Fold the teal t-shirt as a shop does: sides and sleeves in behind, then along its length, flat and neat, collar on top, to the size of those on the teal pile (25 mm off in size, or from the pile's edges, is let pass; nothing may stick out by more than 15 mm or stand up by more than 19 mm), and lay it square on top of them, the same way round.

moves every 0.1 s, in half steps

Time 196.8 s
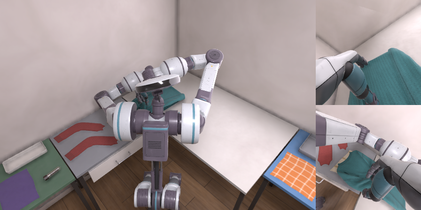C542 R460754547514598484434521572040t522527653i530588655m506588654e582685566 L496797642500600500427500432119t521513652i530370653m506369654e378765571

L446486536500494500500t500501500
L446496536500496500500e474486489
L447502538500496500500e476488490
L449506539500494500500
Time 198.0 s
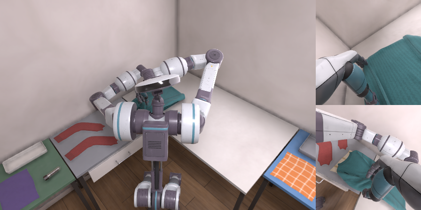C542 R460754547514598484434521572040t522527653i530588655m506588654e582686566 L478802655500600500430500428119t521514652i530370653m506369654e370765567

hold
hold
L500508500
L500514500502500499500
L500520500
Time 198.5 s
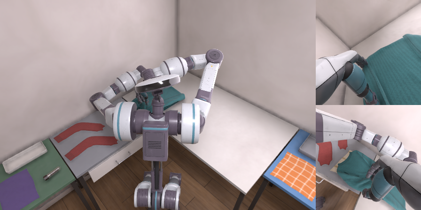C542 R460754547514598484434521572040t522527653i530588655m506588654e582685566 L478804655501600501430501428119t521514652i530370653m506369654e370765566

L498518500
L500510500
hold
hold
L500502500
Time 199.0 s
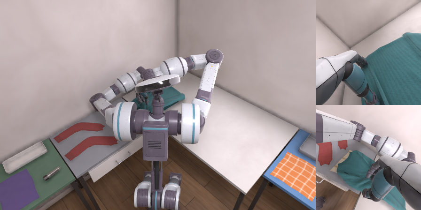C542 R460754547514598484434521572040t522527653i530588655m506588654e582685566 L478806655501600501430501428119t521514652i530370653m506369654e370767566

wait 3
Lt500499500
hold
hold
L500502498
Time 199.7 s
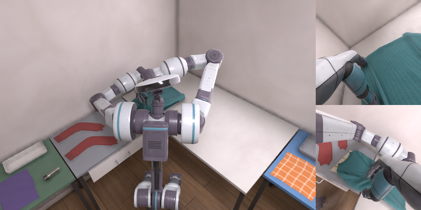C542 R460754546514598484434521572040t522527653i530588655m506588654e582686566 L478806655501600501430501428119t521514652i530370653m506369654e370767566

L503502497
L505502495500502500500
L511502490500504500500
L514502487500506500500t501499500
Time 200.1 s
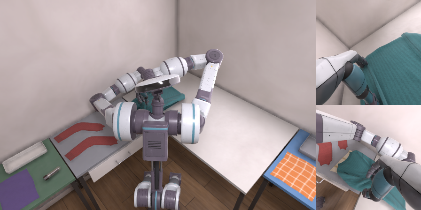C542 R460754547514598484434521572040t522527653i530588655m506588654e582685566 L479806653501600501429501429119t521514651i530370653m506369654e370767566

L515502483500506500500
L515502483500506500500t502499500
L515502483500506500500t502500500m500501501e500496502
L514502485498506500500
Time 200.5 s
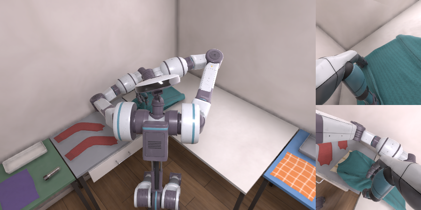C542 R460754546514598484434521572040t522527653i530588655m506588654e582686566 L482806650501600501426501433119t521513651i530370653m505369654e370767566

L511502488498504500500t502499500
L508502492500504500500t502498500
L505502495t501496501m501501500
Lt501495501
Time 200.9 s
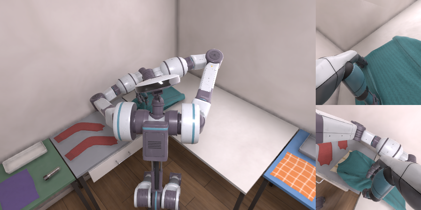C542 R460754546514598484434521572040t522527653i530588655m506588654e582686566 L483806648500600501424501435119t522512651i530370653m505370655e370767566

Lt501495502
Lt501496501
Lm501500500
Lt501498500
hold
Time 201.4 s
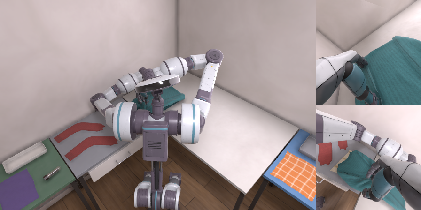C542 R460754546514598484434521572040t522527653i530588655m506588654e582686566 L483806648500600501424501435119t522510652i530370653m506370654e370767566

Lt500499500
hold
Lm501500499
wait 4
L500498502t499489503i500504501m500504500
L500494502t499487502i500508501m500507501
L500490500t499486501i500510501m500510501
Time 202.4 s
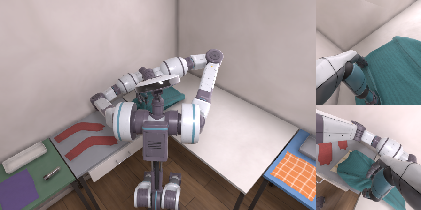C542 R460754546514598484434521572040t522527653i530588655m506588654e582686566 L483805648500600501424501435108t522503654i530375655m506374654e371766566

L500486500t500489500i500510500m500510501
L501484502t500491500i500510500m499511500
L502482507t500491500i500510500m499511500
L505484512500498498500t500490500i500510500m500511500
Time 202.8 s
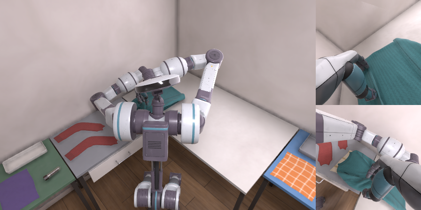C542 R460754547514598484434521572040t522527653i530588655m506588654e582686566 L484803648501600501424501435084t521491654i530387655m506386655e371765567

L512484517500496498500t500491500i500510500m500510500
L518490521t500492500i500510500m500510500
L519494521502498499500t500492500i500511500m500511500
L519500521502500499500i500511500m500511500
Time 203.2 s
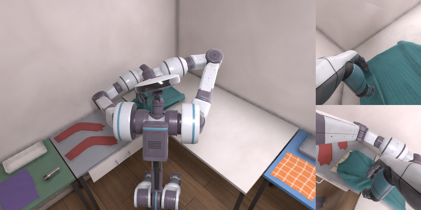C542 R460754547514598484434521572040t522527653i530588655m506588654e582686566 L487800653502600501426502433057t521478654i530402655m506401655e375765570

L519500521t500499500i500505500m500505500
L518500519t500498500i500503500m500504500
L513502515t501493499i500506499m500503499
L508508510t500500499i500501500m500502500
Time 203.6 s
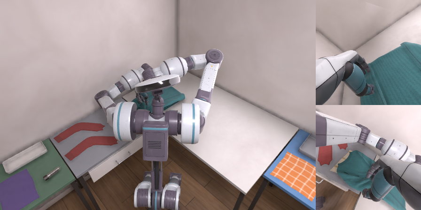C542 R460754547514598484434521572040t522527653i530588655m506588654e582686566 L490800657502600502425503433045t522474653i530410655m506408654e379765572

L507512506502500499500t500501500
L503512503
L501508502
L501504502
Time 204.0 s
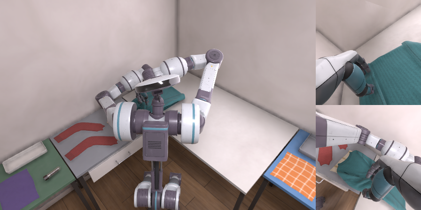C542 R460754547514598484434521572040t522527653i530588655m506588654e582686566 L491802658503600503425504433046t522475653i530409655m506409655e380766572

hold
hold
hold
L500506500
L500514500
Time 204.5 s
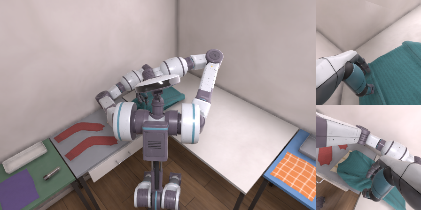C542 R460754547514598484434521572040t522527653i530588655m506588654e582686566 L491803658503600503425504433046t522475653i530409655m506409655e380767572

L500520500
L500518500e499502498
L500512500
hold
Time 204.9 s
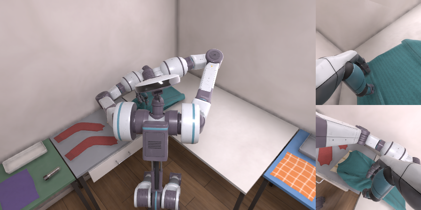C542 R460754546514598484434521573040t522527653i530588655m506588654e582685566 L492805658503600503425504433046t521475653i530409655m506409655e380767572

hold
hold
L498506501t500496500i500504500m500504500
L498504501t500495500i500506500m500505500
Lt500495500m500505500
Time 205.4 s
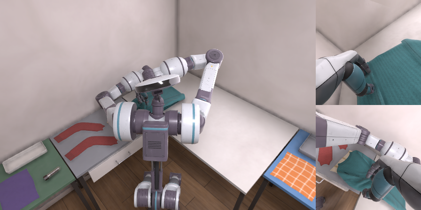C542 R460754546514598484434521572040t522527653i530588655m506588654e582685566 L491805658502600503425503433041t521473653i529413655m506412655e380767572

Lt500495500i500506500m500506500
Lt500495500i500506500m500506500
Lt500494500i500506500m500506500
Lt500493500i500506500m500506500
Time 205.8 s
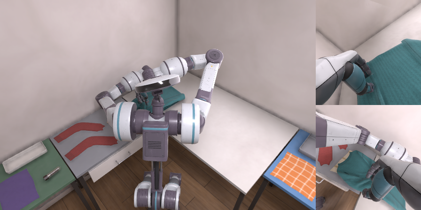C542 R460754546514598484434521572040t522527653i530588655m506588654e582685566 L491805658502600503426504433031t522471654i529420655m506419655e380767572

Lt500493500i500506500m500506500
Lt500498499i500506499m500506499
Li500507500m500506500
Lm500505500
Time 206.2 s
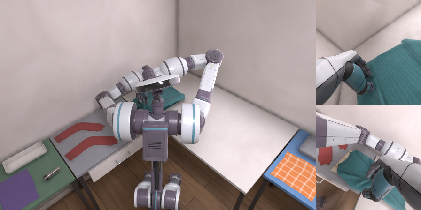C542 R460754546514598484434521572040t522527653i530588655m506588654e582685566 L491805658502600503425504433023t521470654i529427655m506426655e380767572

L502504500i500505500m500505500
Li500507500m500506500
Li500507500m500506500
Li500507499m500506500
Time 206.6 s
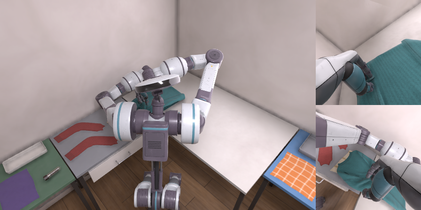C542 R460754546514598484434521572040t522527653i530588655m506588654e582685566 L491805658502600503425504433016t521470653i529434656m506433655e380767572

Li500506498m500506499
Lt500494500m500501499
Lt501487498i500506498m500502498
L500500500t502479495i500511496m501504497
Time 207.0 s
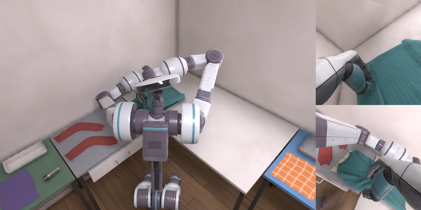C542 R460754546514598484434521572040t522527653i530588655m506588654e582685566 L491805658502600503425504433008t521466653i530440654m506437654e380767572

L502496499t503472491i499516493m501508496
L505490497m501507497
L505486495t502478493
L506484493t502478493m500504499
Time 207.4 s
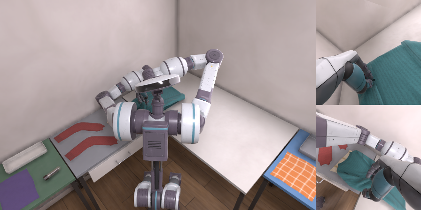C542 R460754547514598484434521572040t522527653i530588655m506588654e582685566 L492804657503600503426504433000t522459652i530442653m507442652e380767572

L506484493t502478493m500505498
L505488495t502477493m500506498
L503492497
Lt502477492
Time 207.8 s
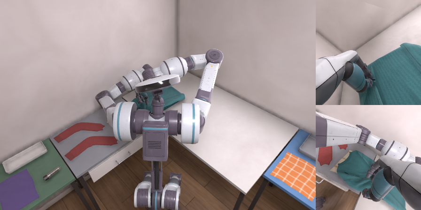C542 R460754546514598484434521572040t522527653i530588655m506588654e582685566 L493801656503600503425504433000t522458652i530441654m506443653e380766572

Lt502477492
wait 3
L502496500
L504494499
L507490496
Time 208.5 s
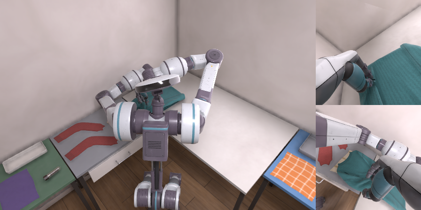C542 R460754547514598484434521572040t522527653i530588655m506588654e582685566 L493800656503600503425504433000t522458652i530441654m506443653e380766573

L510488494
L512486493
L515490489
L520496484
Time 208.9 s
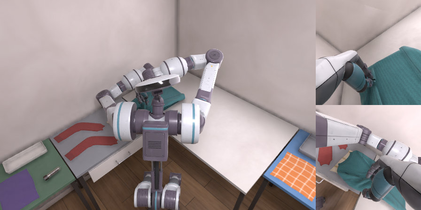C542 R460754547514598484434521572040t522527653i530588655m506588654e582685566 L496798654503600503426504433000t522458652i530441654m506443653e381765573

L524502479
L524510479
L518514484
L511518488
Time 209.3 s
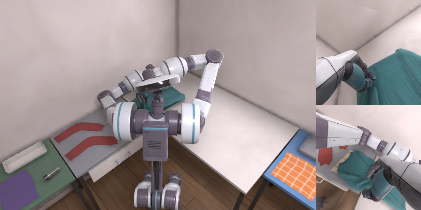C542 R460754546514598484434521572040t522527653i530588655m506588654e582685566 L500799651503600503426504433000t522458652i530441654m506443653e383766574

L506518493e499504498
L503520495e497502497
L500516498
L499516498
